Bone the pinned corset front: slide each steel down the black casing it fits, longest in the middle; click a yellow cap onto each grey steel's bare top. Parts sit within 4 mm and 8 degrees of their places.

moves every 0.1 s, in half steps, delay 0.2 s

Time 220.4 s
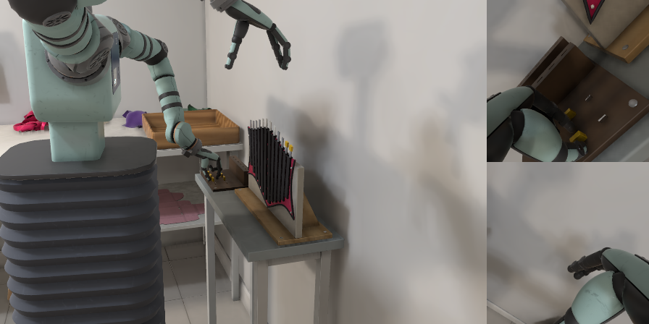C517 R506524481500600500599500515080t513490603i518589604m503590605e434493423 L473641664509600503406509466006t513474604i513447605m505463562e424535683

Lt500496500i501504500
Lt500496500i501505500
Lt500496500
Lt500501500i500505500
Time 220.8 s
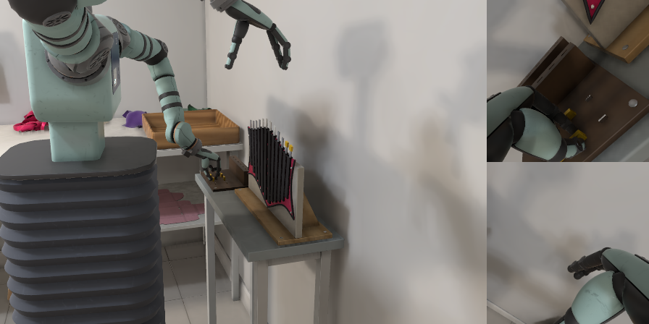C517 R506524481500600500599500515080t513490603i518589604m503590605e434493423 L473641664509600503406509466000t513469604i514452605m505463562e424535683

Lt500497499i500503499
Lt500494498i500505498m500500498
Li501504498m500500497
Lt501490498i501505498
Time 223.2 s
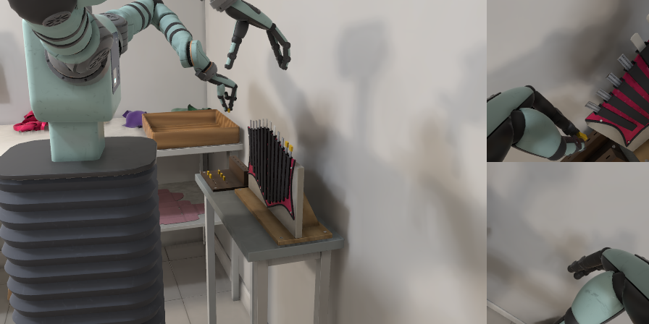C517 R506524481500600500599500515080t513490603i518589604m503590605e434494423 L491573632508600505406509466000t512470605i514456606m505463556e430500680

L547484411e605496436
L546492408e598500429
L546494408500500500500e590496419
L547498411502500501500
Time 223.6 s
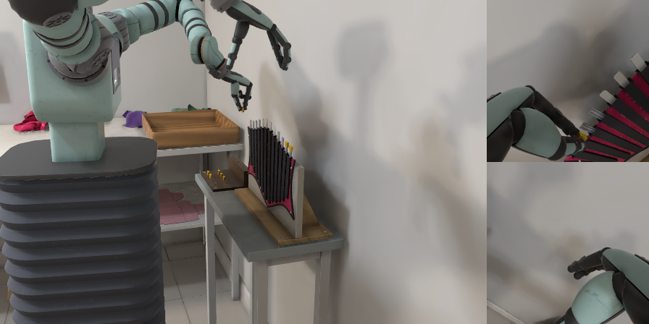C517 R506524481500600500599500515080t513490603i518589604m503590605e434493423 L502569612507599507406509466000t512470605i514456606m505463556e454498666

L547498411t502491497i500504498
L548496409501502498500
L547498411
L546502413501500498500
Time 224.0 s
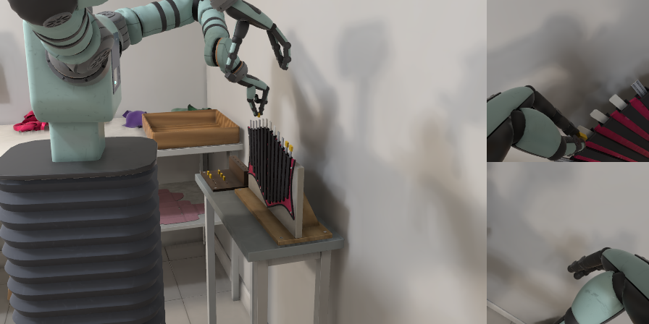C517 R506524481500600500599500515080t513490603i518589604m503590605e434494423 L514570592506599509406509467000t513470605i514456606m505463556e470498647

L545506417
L538512431
L528518449
L515520474
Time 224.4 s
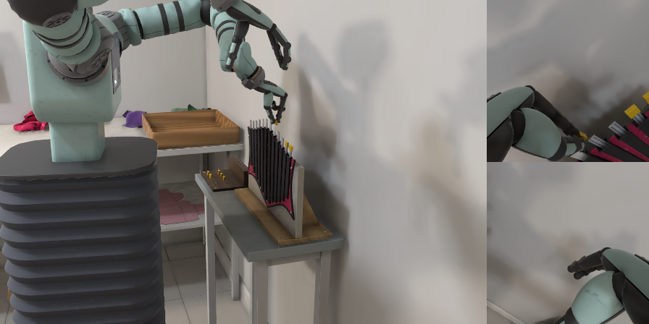C517 R506524481500600500599500514080t513490603i518589604m503590605e434494423 L524572573506599510406509466000t513470605i514456606m505463556e478502628

L503518495
L498510503
hold
L498498503500500500500
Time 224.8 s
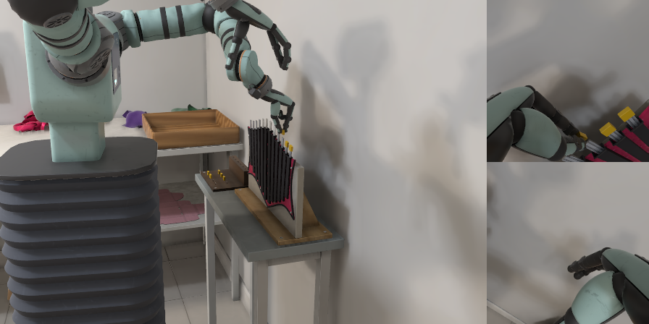C517 R506524481500600500599500515080t513490603i518589604m503590605e434493423 L526576569507599510406509466000t513470605i514456606m505463556e480506624

hold
L499498502
L499502504
L501508506
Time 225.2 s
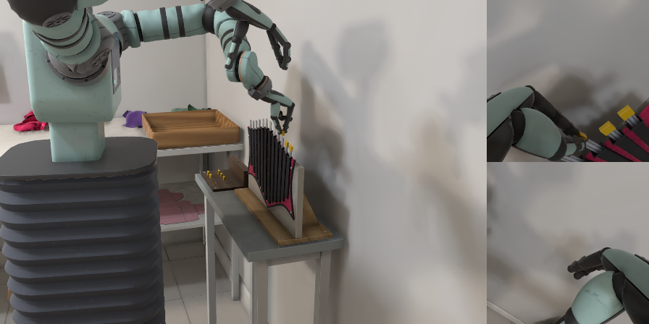C517 R506524481500600500599500515080t513490603i518589604m503590605e434494423 L526576570507599510406509466000t513470605i514456606m505463556e480506624

L501512506
L498510503
L496506502
hold
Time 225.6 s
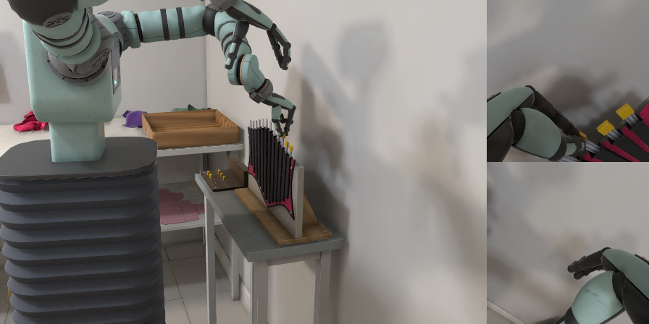C517 R506524481500600500599500515080t513490603i518589604m503590605e434494423 L526578570507599510406510466000t513469605i514456606m505463556e480508624

hold
hold
L498498503
L498492503
L496488502
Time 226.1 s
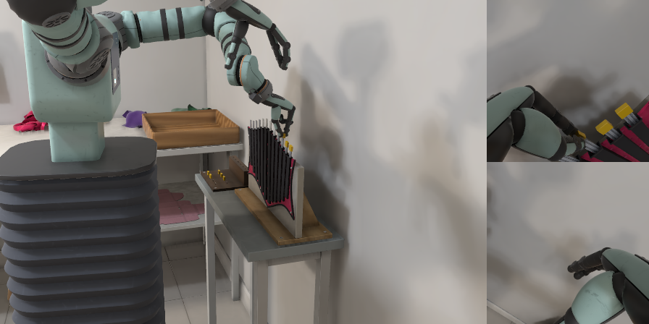C517 R506524481500600500599500515080t513490603i518589604m503590605e434493423 L526578570507599510406510466000t513469605i514456606m505463556e480508624

L497486501
hold
hold
hold
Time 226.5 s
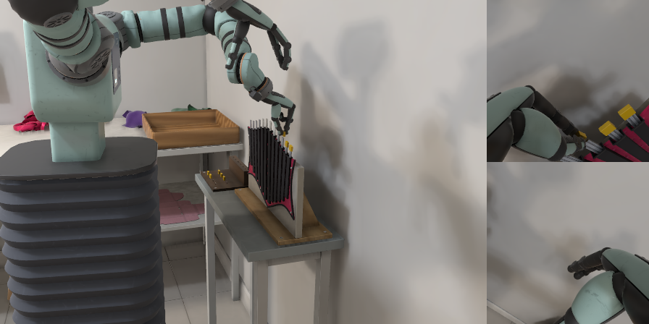C517 R506524481500600500599500515080t513490603i518589604m503590605e434494423 L526576570507599510406509466000t513469605i514456606m505463556e480507624

hold
L498496503
hold
L496498502
L494504501
L493508500
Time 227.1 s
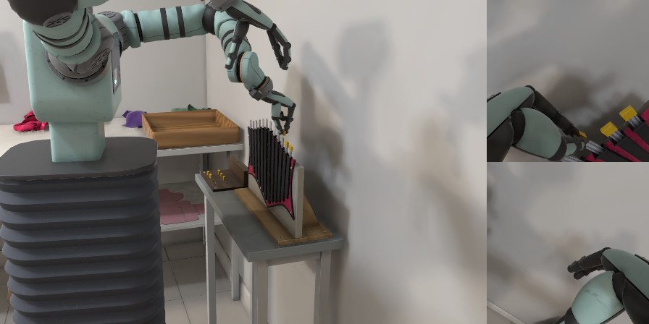C517 R506524481500600500599500515080t513490603i518589604m503590605e434494423 L526576570507599510406509466000t513469605i514456606m505463556e480506624

L494508501
L496506502
L499502502
hold
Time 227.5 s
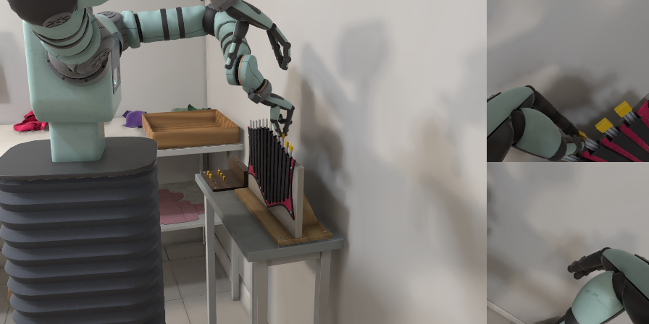C517 R506524481500600500599500515080t513490603i518589604m503590605e434494423 L526578570507599510406509466000t513469605i514455606m505463556e480508624

hold
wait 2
L496498502
L495498504
hold
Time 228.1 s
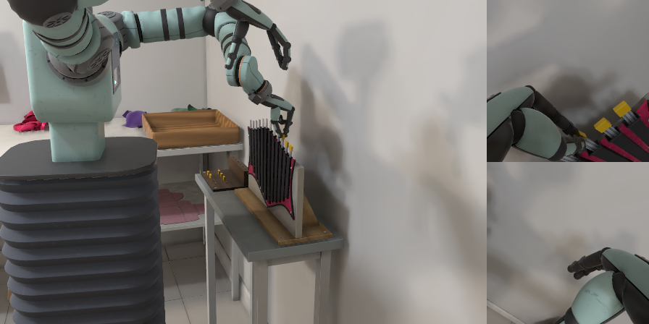C517 R506524481500600500599500515080t513490603i518589604m503590605e434494423 L526579570507599510406509466000t513469605i514455606m505463556e480508624

hold
hold
L498502503t502483494i502513495
L498506503t504472487i505523487
L498506503t505464480i507531480m500499499
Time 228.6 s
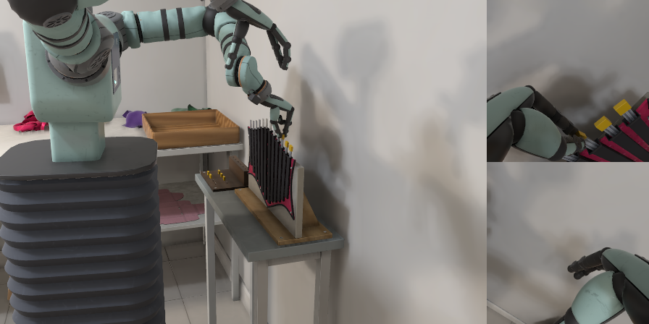C517 R506524481500600500599500515080t513490603i518589604m503590605e434494423 L526579570507599510406509466000t513469605i514456606m505463556e480508624

L497504501m500499498
L497506501i508532479
L498510503m500500498
L498512503
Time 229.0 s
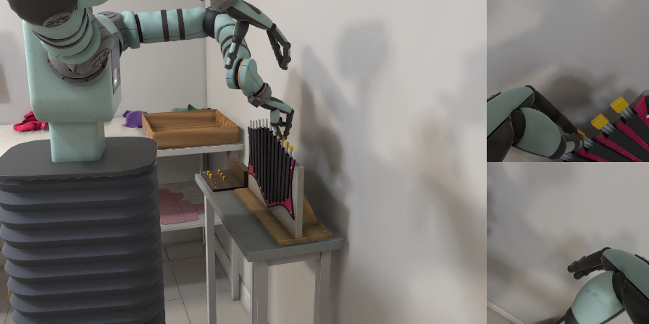C517 R506524481500600500599500515080t513490603i518589604m503590605e434494423 L526580570507599510406510466000t512466604i514455606m505462555e480509624

L499514504
hold
L499510504
L499502504
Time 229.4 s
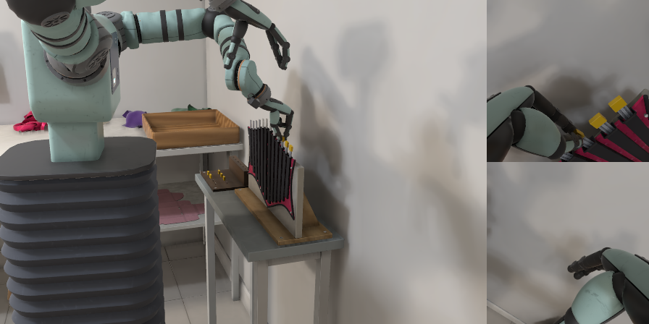C517 R506524481500600500599500515080t513490603i518589604m503590605e434493423 L525581570507599510406510466000t512465604i514455606m505463553e480510624

L499494504
L499494502
hold
hold
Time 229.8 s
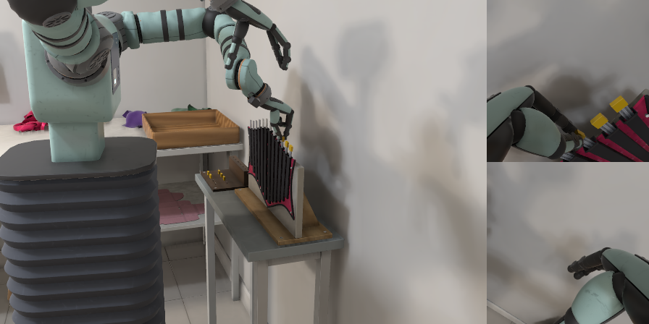C517 R506524481500600500599500515080t513490603i518589604m503590605e434493423 L526581570506599510406509466000t512466604i514455606m505463553e480509624

L498490503t506469483i507531481
L499486502t505476489i505524488m500499499
L499480502t505481492i504520491
L499476502t504484494i503516493
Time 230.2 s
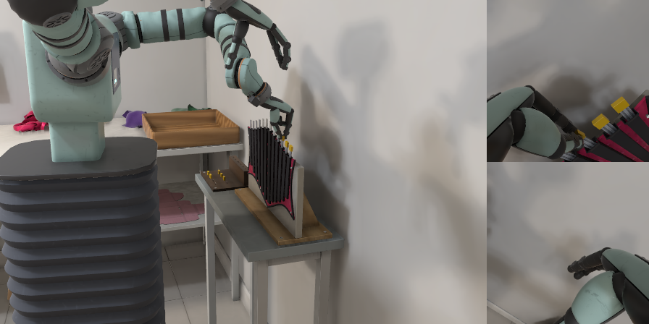C517 R506524481500600500599500515080t513490603i518589604m503590605e434494423 L526579570507599510406509466000t513466604i514455606m505462553e480508624

L497476501t503486495i502514495
L497480501t502488496i502512496
L499486502t502489496i502511496
Lt502491497i502510496
